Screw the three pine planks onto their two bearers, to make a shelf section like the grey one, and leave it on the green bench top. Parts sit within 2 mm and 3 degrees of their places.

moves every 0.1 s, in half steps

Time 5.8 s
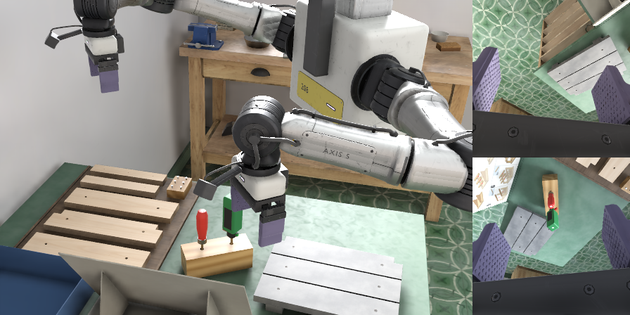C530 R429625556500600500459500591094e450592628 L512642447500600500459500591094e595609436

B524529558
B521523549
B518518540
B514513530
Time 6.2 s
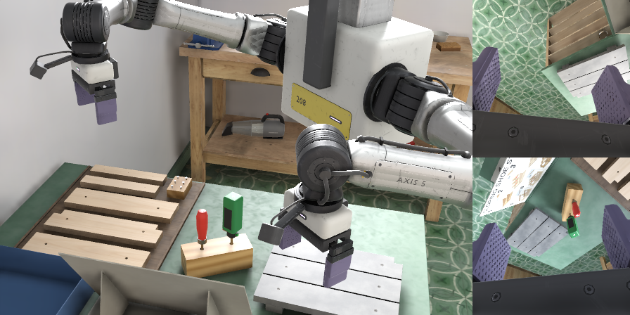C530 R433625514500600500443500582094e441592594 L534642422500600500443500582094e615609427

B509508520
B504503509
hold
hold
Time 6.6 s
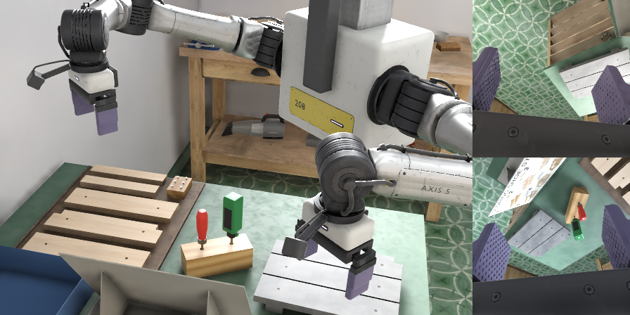C530 R435625506500600500440500580094e440592586 L539642418500600500440500580094e619609426

hold
hold
hold
hold
R498504501499500498500
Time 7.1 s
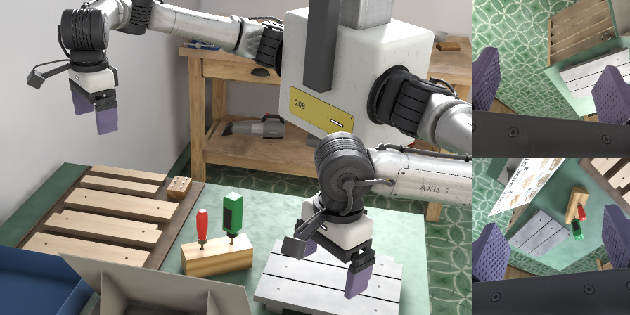C530 R434625506500600500440500580094e440592587 L539642418500600500440500580094e619609426

R492514502498500496500
R486524504497502493500
R483536506495502489500
R477548508493504485500
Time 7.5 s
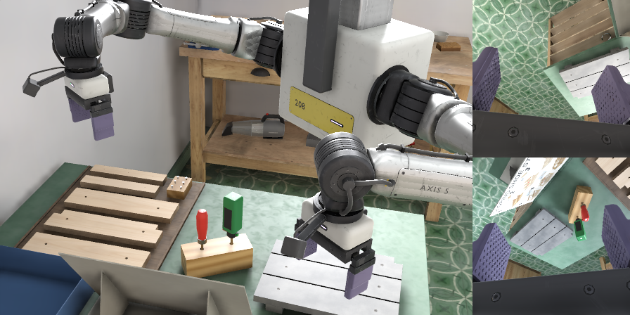C530 R432630507505600498441505580094e438596588 L539642418500600500440500580094e619609426

R473560513492506484500
R468570517492506482500
R464580521490508478500
R460590527489510476500
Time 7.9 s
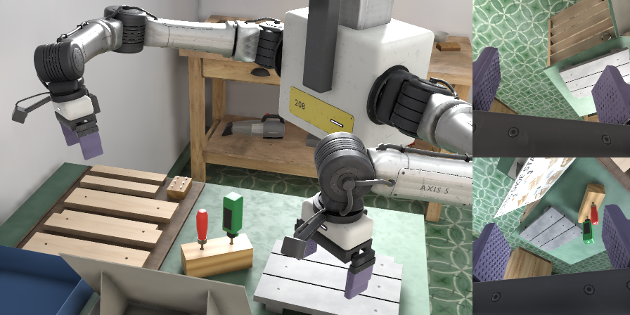C530 R425645510519598491446518583094e435607594 L539642418500600500440500580094e619609426

R459602535488512479500
R457612544488516479500
R457620555488518479500
R456626567488520479500
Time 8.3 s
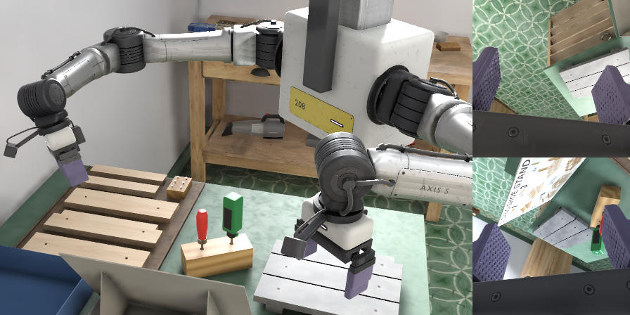C530 R416668520533592479460533585094e433624604 L539642418500600500440500580094e619609426

R459634578489524481500
R461638591491526485500
R465640605494526487500
R469638618496528491500
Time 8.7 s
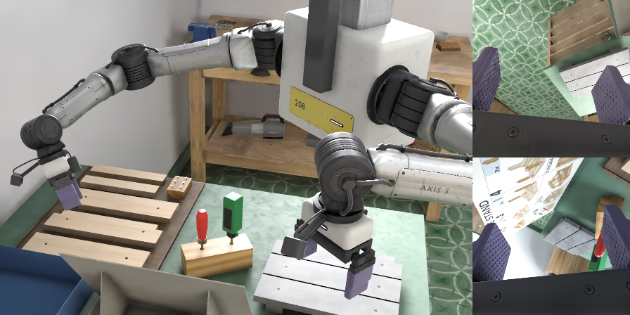C530 R408698539539586467481543588094e435641620 L539642418500600500440500580094e619609426

R474638633500530496500
R480634651502530499500e538556591
R487628662505528502500
R494618673511528504500
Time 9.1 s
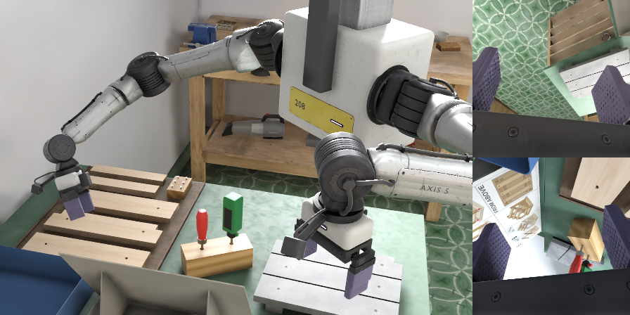C530 R403727571533585460501542591094e443652639 L539642418500600500440500580094e619609426

R498606682514526507500
R504592690518524509500
R510578692520520510500
R514562687521518512500
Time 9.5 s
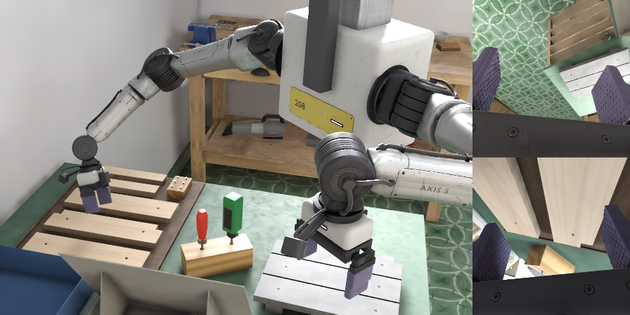C530 R404748611520592466516532594094e452655656 L539642418500600500440500580094e619609426

R515544680523514511500
R516530673523512511500
R516516662523508511500
R516506649523506511500
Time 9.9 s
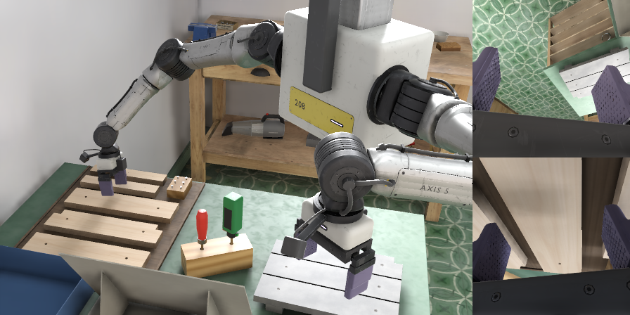C530 R407755645511597478522519596094e459651668 L539642418500600500440500580094e619609426

R515498632520504510500
R512494616519502509500
R510490597517502508500
R508488578513502505500
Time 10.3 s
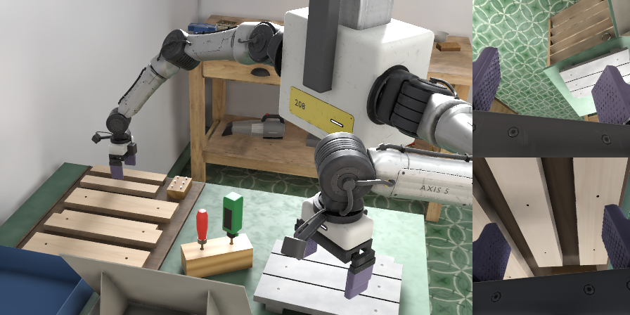C530 R410754675502600494523506597094e463646675 L539642418500600500440500580094e619609426

R506488561511500504500
R504492542508500503500
R504496522505500502500
hold
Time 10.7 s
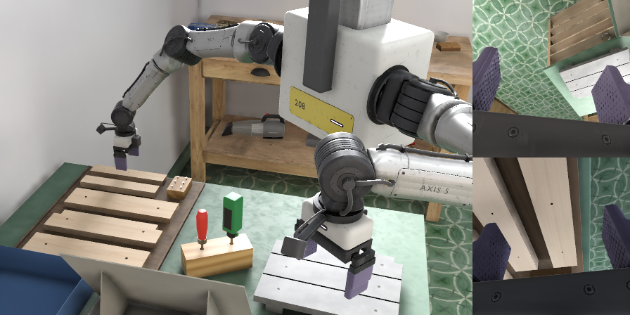C530 R411752685500600500524500597094e464643677 L539642418500600500440500580094e619609426

R500500500
hold
hold
R498506501500500500476
R498512501
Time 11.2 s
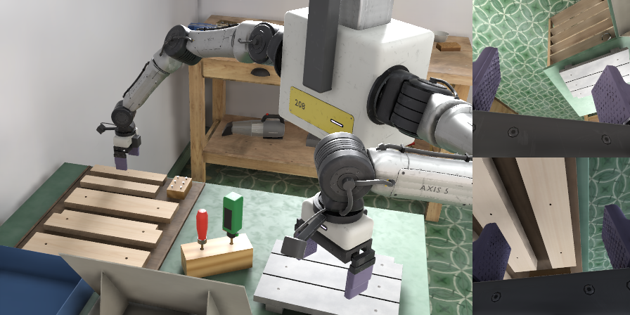C530 R411752685500600500524500597094e464644676 L539642418500600500440500580094e619609426

R499514498
R499512498
R498514501
R498516501
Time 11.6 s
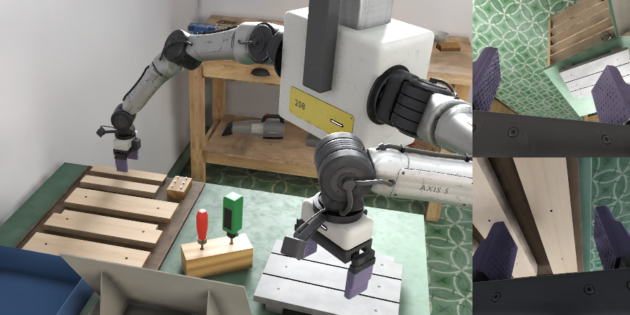C530 R411755685500600500524500597079e464647675 L539642418500600500440500580094e619609426

R500518500
R499522498
R500528500
R500534500
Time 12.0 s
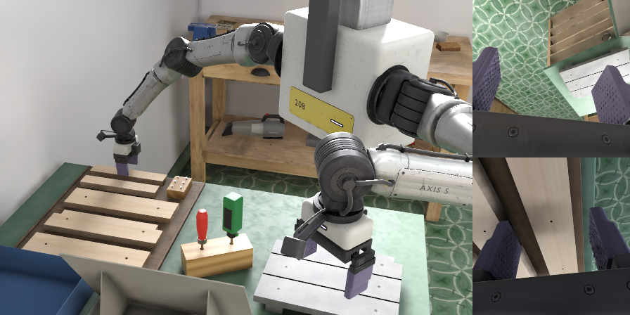C530 R411760685500600500524500597070e464653672 L539642418500600500440500580094e619609426

R500534500
R500532500
R500518500
R500506500
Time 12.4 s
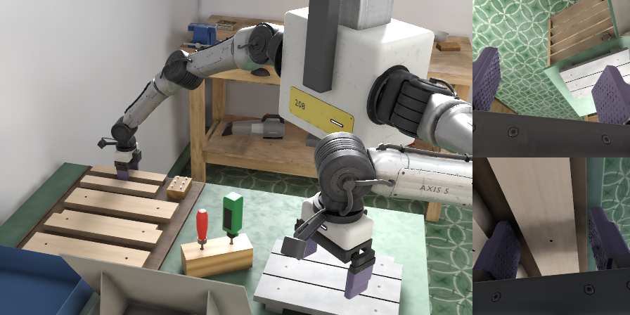C530 R411766685500600500523500597070e464660668 L539642418500600500440500580094e619609426

hold
hold
R499500498500500500460
R499500498500500500460
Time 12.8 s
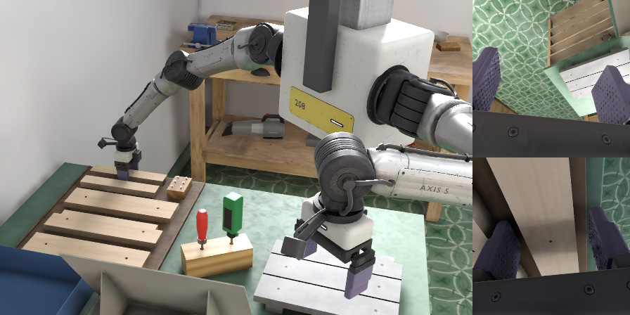C530 R411766685500600500523500597070e464660668 L539642418500600500440500580094e619609426

R500500500500500500460
R500500500500500500460
R500500500500500500460
R500500500500500500460
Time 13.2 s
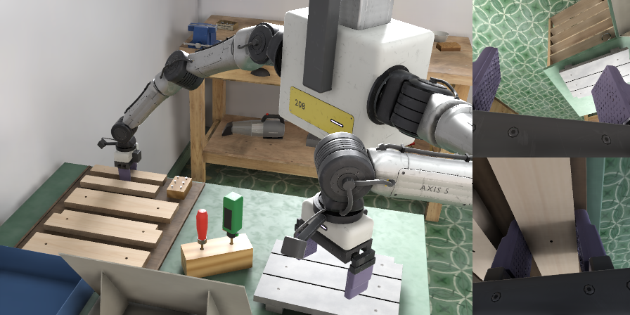C530 R411766685500600500523500597044e464660668 L539642418500600500440500580094e619609426

R500500500500500500490
R500500500500500500490
R500500500500500500490
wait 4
R500476500
R502452499
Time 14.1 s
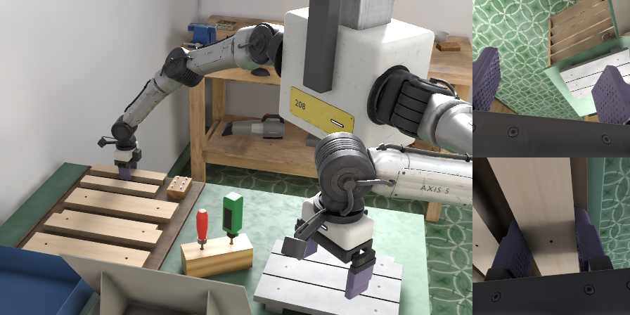C530 R411763684500600500524500597043e464658669 L539642418500600500440500580094e619609426

R513432499500494500500
R534430488499488498500
R565450474499480498500
R587476464499472498500
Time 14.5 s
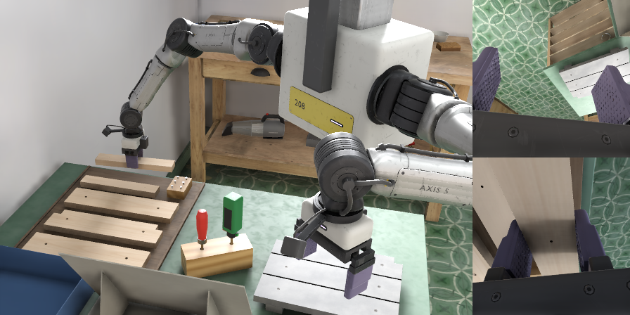C530 R418751682500600500515500599043e465639679 L539642418500600500440500580094e619609426

R600494460499468498500
R601498462500468500500
R599500461500468500500
R599500461499468498500
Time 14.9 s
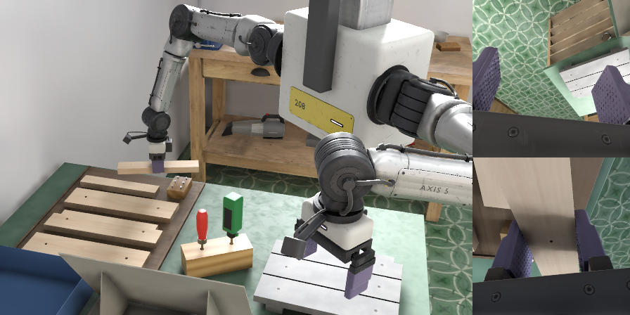C530 R442751672500600500488500599043e468628683 L539642418500600500440500580094e619609426

R597500462499468498500
R595500462500468500500
R597500462500468500500
R597498462500468500500
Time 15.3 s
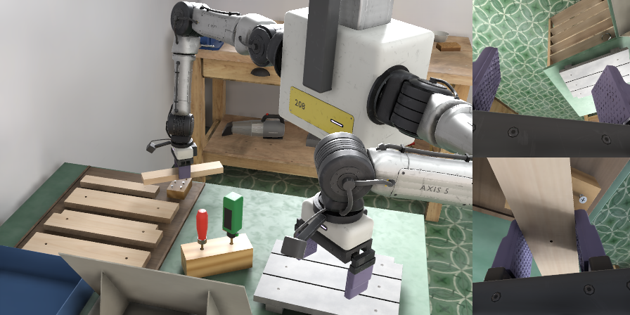C530 R463751664500600500465500594043e469626684 L539642418500600500440500580094e619609426

R597500462500468500500
R597500462500468500500
R599500461499468498500
R599500461499468498500
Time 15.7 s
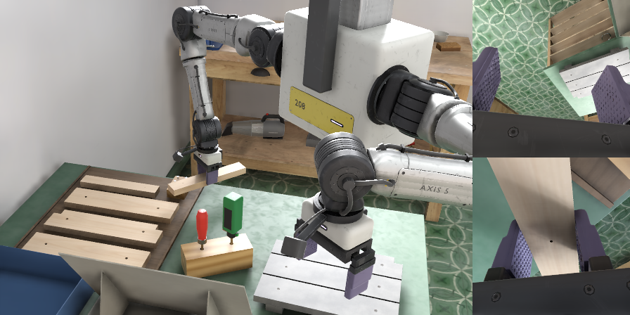C530 R484751656501600500444500583043e469629685 L539642418500600500440500580094e619609426

R596500460500468500500
R597500462500468500500
R597500462500468500500
R599500461500468500500
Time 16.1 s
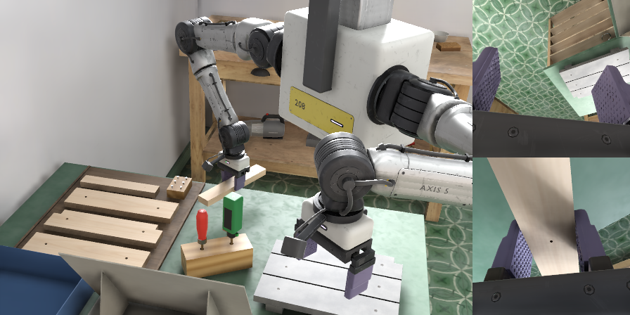C530 R505751647500600500425500567043e472638684 L539642418500600500440500580094e619609426

R599498461500468500500
R599498461500468500500
R597500462499468498500
R597500462499468498500
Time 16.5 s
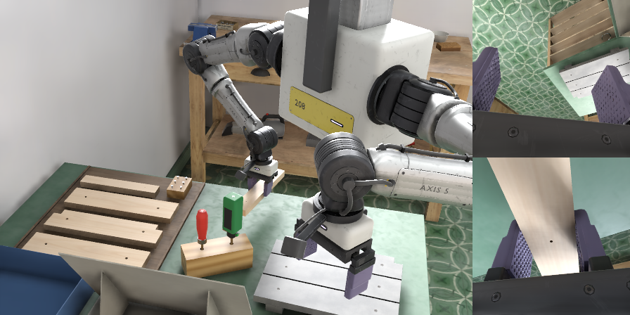C530 R526751639500600500412500547043e477653683 L539642418500600500440500580094e619609426

R597502462500470500500e539584480
R595504462500470500500e543586473
R578520468500474500500
R558538478502482499500
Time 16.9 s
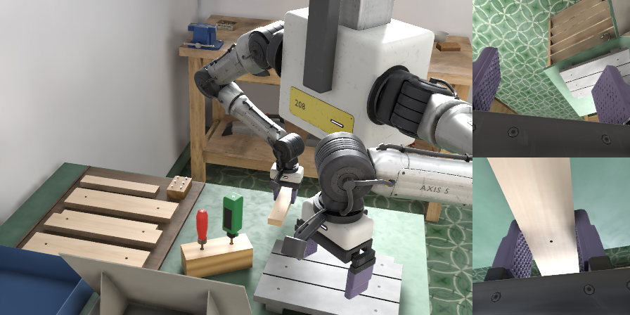C530 R545754631500600500404500528043e486671678 L539642418500600500440500580094e619609426

R532550487500490500500
R515550495
R504544500500498500500
R500536500
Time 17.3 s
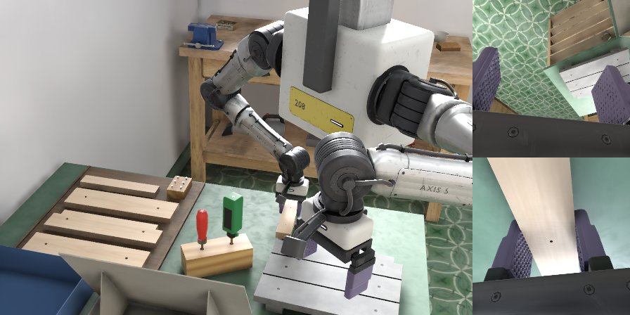C530 R548764630500600500403500524043e491679675 L539642418500600500440500580094e619609426

R497524499
R498510501
hold
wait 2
R502500499
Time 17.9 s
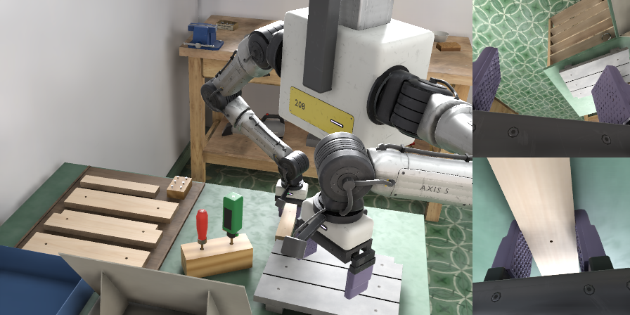C530 R548766630500600500403500524043e492680674 L539642418500600500440500580094e619609426

R503502501
R503506501
R500506500
R500504500
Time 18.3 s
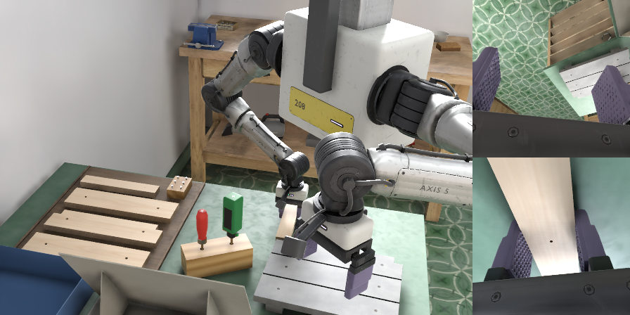C530 R548768630500600500403500524043e492680673 L539642418500600500440500580094e619609426

hold
hold
R500502500500500500527
hold
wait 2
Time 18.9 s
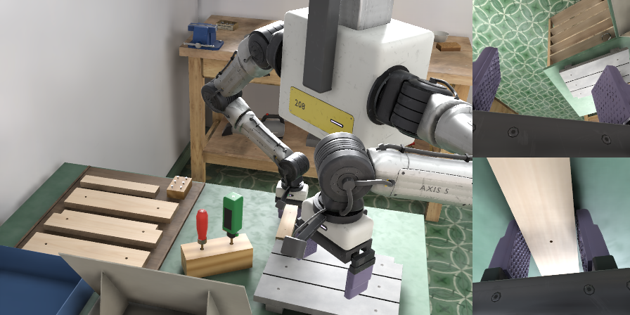C530 R548768630500600500403500524052e492681673 L539642418500600500440500580094e619609426

hold
hold
hold
hold
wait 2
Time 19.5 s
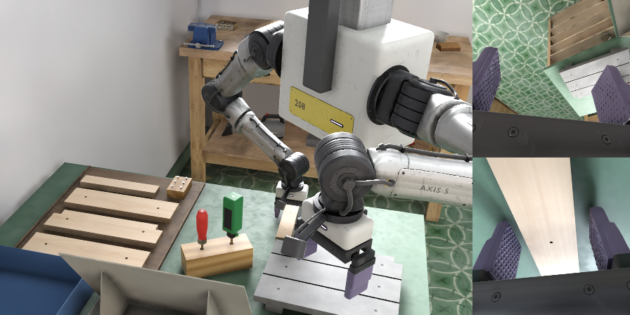C530 R548768630500600500403500524070e492681673 L539642418500600500440500580094e619609426

R500476500
R498450501
R495426504500502500500e482468517
R489418505500506500500
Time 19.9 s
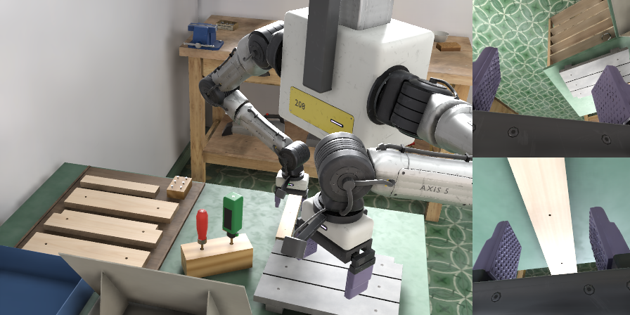C530 R548756631500600500403500525070e490676676 L539642418500600500440500580094e619609426

R467434511500518500500
R448458522500528500500
R435478526500534500500
R435490526500536500500
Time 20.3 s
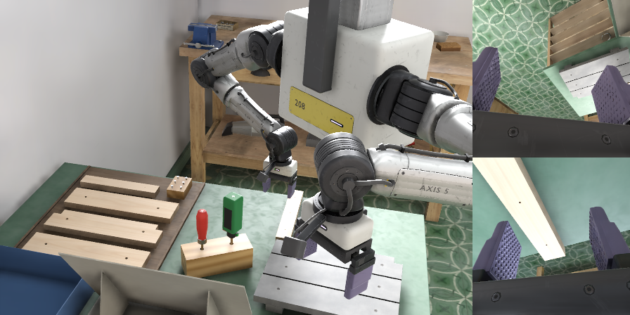C530 R536748635501600500411500545070e483664682 L539642418500600500440500580094e619609426

R434494524500538500500
R434496524500536500500
R435496526500536500500
R436494528501536502500
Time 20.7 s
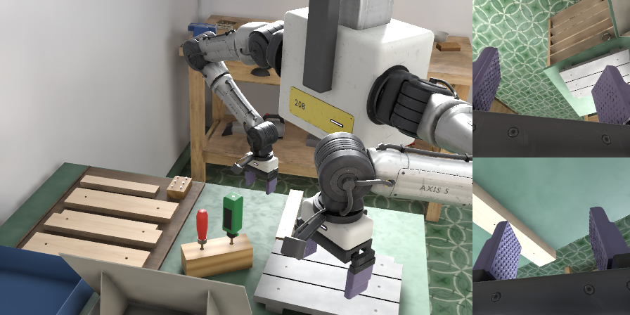C530 R522747640501600500426500568070e477651684 L539642418500600500440500580094e619609426

R435494526501536502500
R435494526500536500500
R435494526500536500500
R435496526500536500500
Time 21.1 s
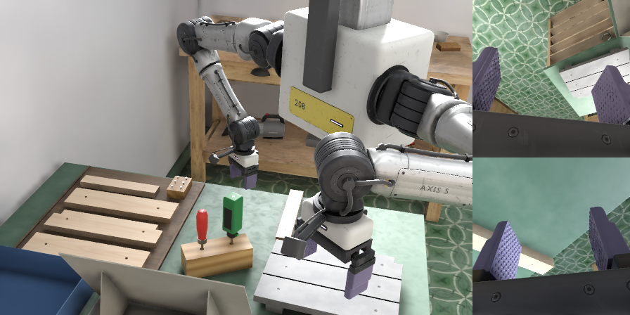C530 R508745646500600500448500585070e473638685 L539642418500600500440500580094e619609426

R435496526500536500500
R435494526500536500500
R435494526500536500500
R435494526500536500500
